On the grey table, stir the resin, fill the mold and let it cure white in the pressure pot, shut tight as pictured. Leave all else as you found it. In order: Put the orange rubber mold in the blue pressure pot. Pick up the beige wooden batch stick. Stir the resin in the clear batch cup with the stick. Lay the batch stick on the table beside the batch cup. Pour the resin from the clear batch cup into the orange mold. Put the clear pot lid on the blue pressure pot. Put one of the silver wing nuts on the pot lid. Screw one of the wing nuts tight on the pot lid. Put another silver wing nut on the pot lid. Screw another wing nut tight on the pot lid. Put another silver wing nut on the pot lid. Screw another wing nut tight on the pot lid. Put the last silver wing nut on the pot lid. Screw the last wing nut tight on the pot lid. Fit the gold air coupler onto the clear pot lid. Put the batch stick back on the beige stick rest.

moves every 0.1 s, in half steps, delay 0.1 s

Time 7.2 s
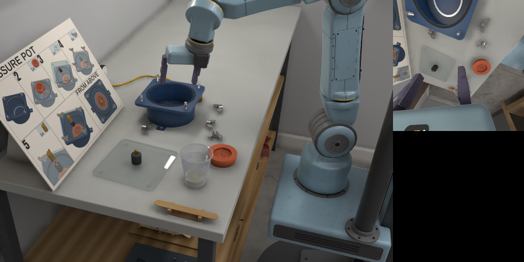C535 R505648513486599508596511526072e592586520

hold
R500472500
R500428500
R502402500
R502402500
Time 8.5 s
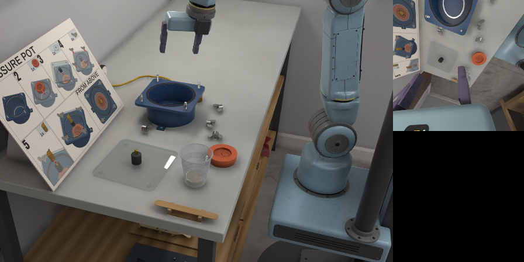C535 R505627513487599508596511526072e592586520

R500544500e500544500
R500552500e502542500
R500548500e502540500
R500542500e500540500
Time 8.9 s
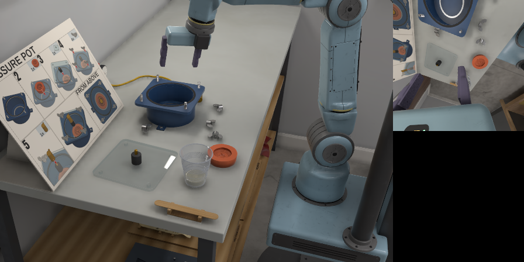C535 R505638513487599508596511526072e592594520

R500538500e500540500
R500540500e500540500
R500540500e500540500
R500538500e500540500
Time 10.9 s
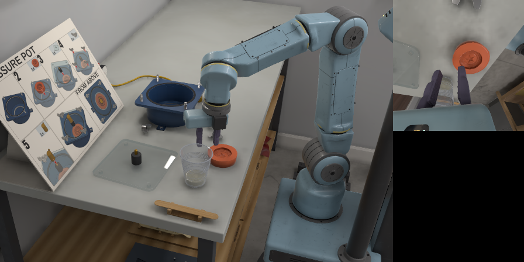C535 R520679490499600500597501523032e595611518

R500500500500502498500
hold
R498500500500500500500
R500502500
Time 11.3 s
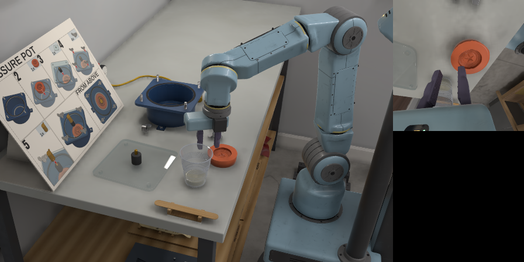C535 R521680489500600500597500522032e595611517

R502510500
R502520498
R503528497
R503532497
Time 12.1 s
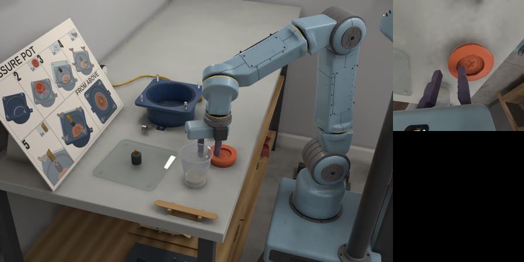C535 R521687489499600500597501523032e594611517

R500512500
hold
hold
hold
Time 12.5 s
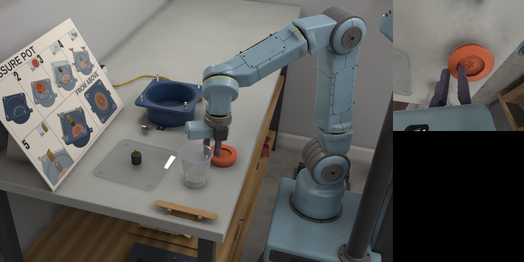C535 R521687489499600500597501523017e594611517

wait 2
R500490502
R496468507500502498500
R484436527500508498500
R471414549500514500500
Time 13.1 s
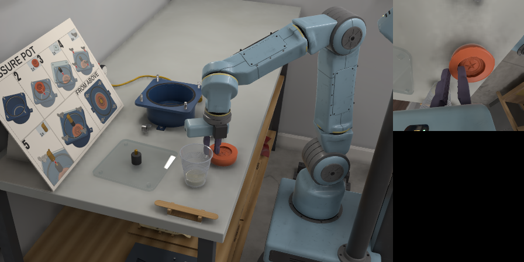C535 R521684489500600500597500522016e595611517

R461412565500520500500
R458422570500520500500
R449444581500522498500
R445464590500524500500
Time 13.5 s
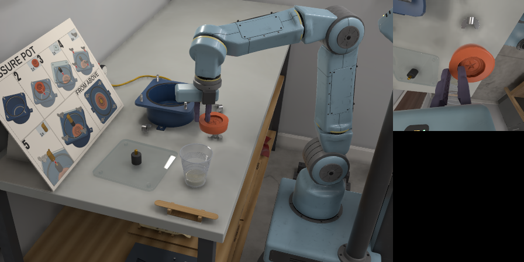C535 R513666502499600500600501510016e593611519

R439484597500524500500
R436494603502524500500
R433500606502524500500
R438502603500524500500
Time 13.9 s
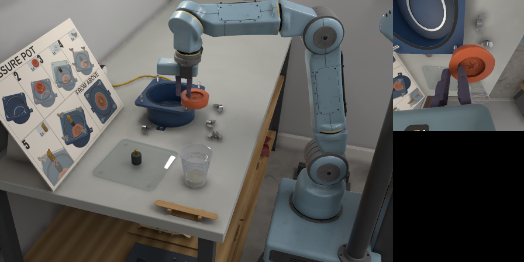C535 R500661523500600500600500491016e581613522

R439504601500524500500
R443510592500522500500
R462530559500514500500
R484546525500506500500
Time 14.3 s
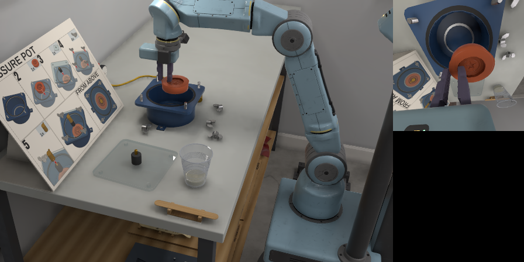C535 R488661542500600500597500476016e566618529

R497532505
R500512502
hold
hold
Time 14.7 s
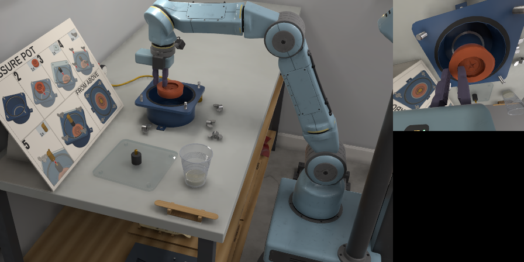C535 R484668548500600500596500471016e564619530

R503512497
R503526495
R501542496
R500554498
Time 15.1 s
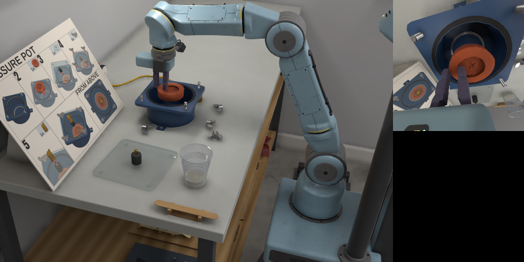C535 R485671547500600500596500471016e564619530

R500556498
R500548498
R500532500
R500516500500500500510
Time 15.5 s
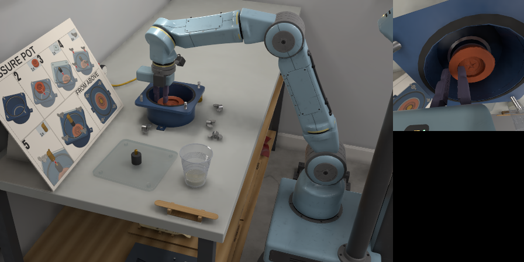C535 R485683547500600500596500471016e564619530

R500506500500500500507
hold
hold
hold
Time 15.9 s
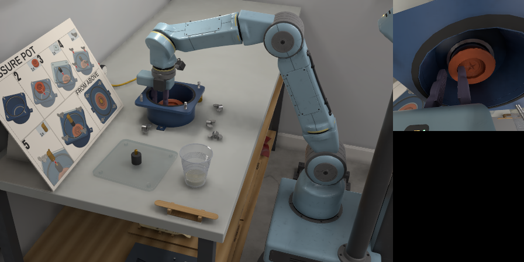C535 R485685547500600500596500471023e563619530

hold
R502474498
R507446497500502500500
R515422499500508502500
R522416501496516501500
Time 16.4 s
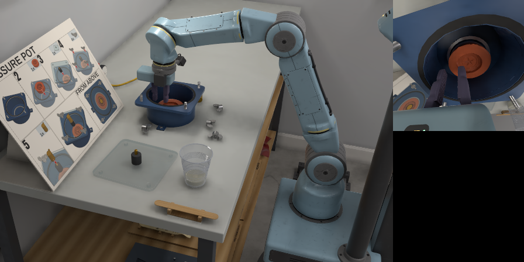C535 R485679546500600500596500471023e565619530

R549420503491536504500
R573438502486556507528
R594458502485566511500
R600482504487566511500
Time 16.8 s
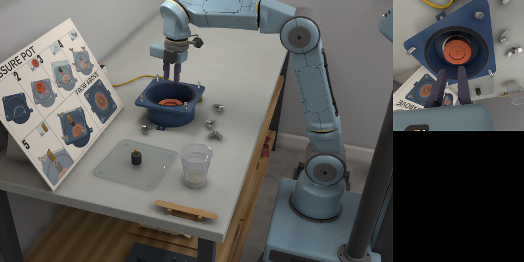C535 R493664547497600496588501452023e576614528

R605494505487566511500
R603500505489566514500
R591516504491558512500
R567534505494544509500
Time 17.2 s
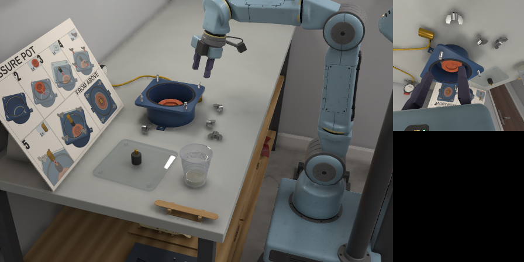C535 R518661548481598491548501412051e603610522

R538564504497526505500
R516582502500510502500
R502582500
R500562500
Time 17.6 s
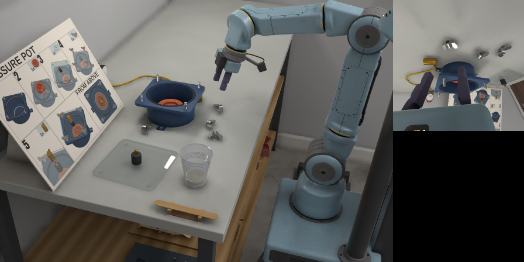C535 R527673549475597493527500404051e613611519

R500534500
hold
hold
hold
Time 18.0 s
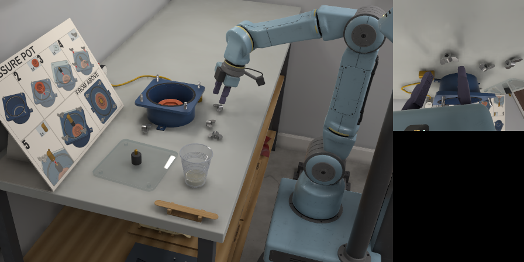C535 R527682549475597493527500404051e612610520

R496514499
R492528498
R490538498
R493538496
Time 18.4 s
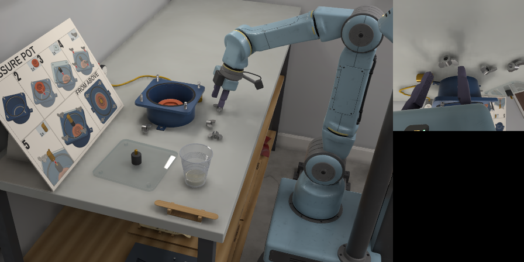C535 R526686548475597493527500404051e610610520

R494532499
R496520499
R498512500
R498512500500500500460
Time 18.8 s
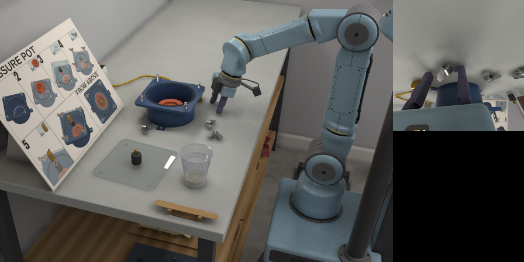C535 R525690548475597493527500404051e607610521

R498512500500500500460
R498512500500500500460
R500512502500500498463
R500510502
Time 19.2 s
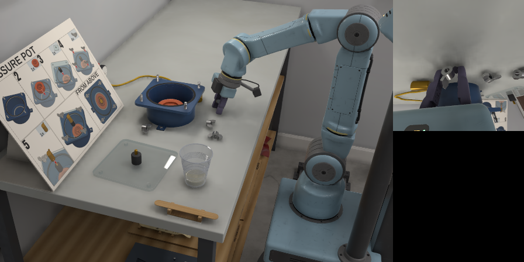C535 R525691548475597493528500404019e607610521

R500504502500500500500
hold
hold
R500496502500510500500
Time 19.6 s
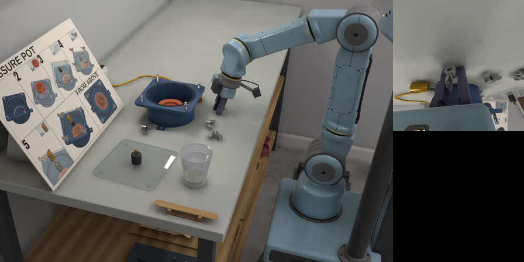C535 R525691548475597493528500404016e607610521

R499486504500524500500
R499486504500546500500
R497494503500564500500
R497498503500570500500
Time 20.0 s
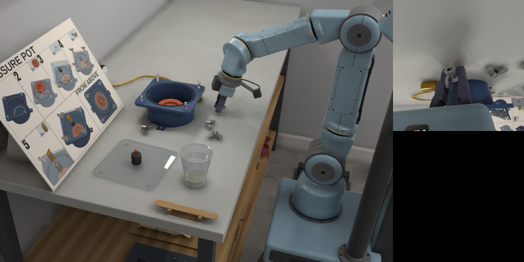C535 R525689549474597499503500400016e609610520

R499500504500574500500
R501500504500574500500
R499500504500574500500
R500500502500574500500
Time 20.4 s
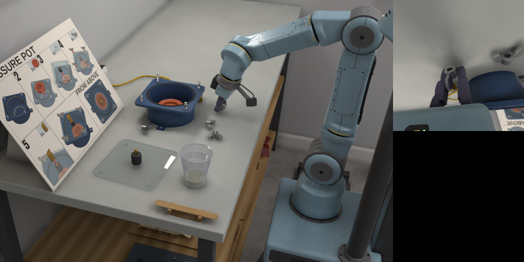C535 R525689549478597513450500413016e609610518

R500500502498574500500
R502500502498574502500
R502500502500574500500
R502500502500574500500
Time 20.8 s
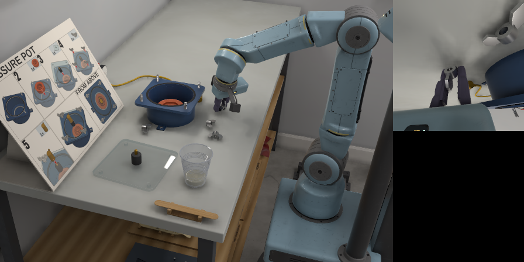C535 R525689550488597523412500453016e605610518

R502502502500574500500
R502504500500566500500
R500506500500554500500
R502510500498532500500
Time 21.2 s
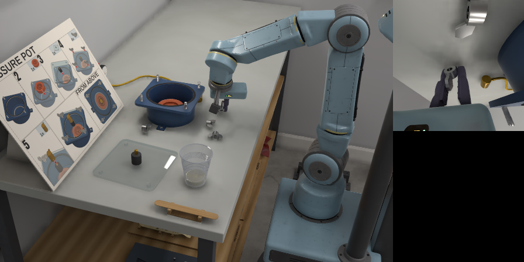C535 R526690550501596526400500503016e600610521

R502514500498510500540
R500514500500500500540
R500510500500500500540
R500504500500500500534
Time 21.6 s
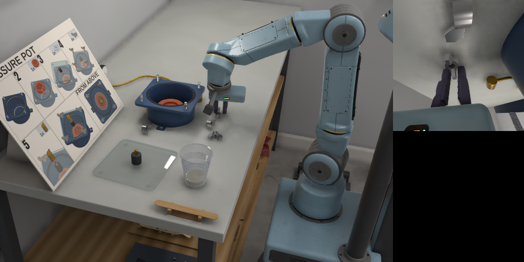C535 R525691550503597526401500512019e598610522

hold
R504504501
hold
hold
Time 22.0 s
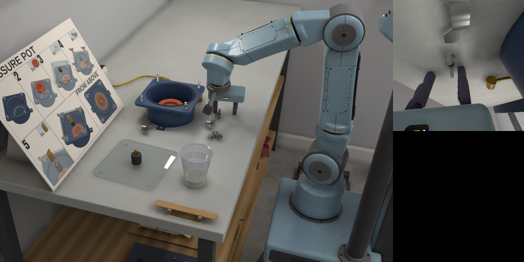C535 R525691550504597526401500512047e597610522

hold
hold
R500480498
R493454494
R475426484
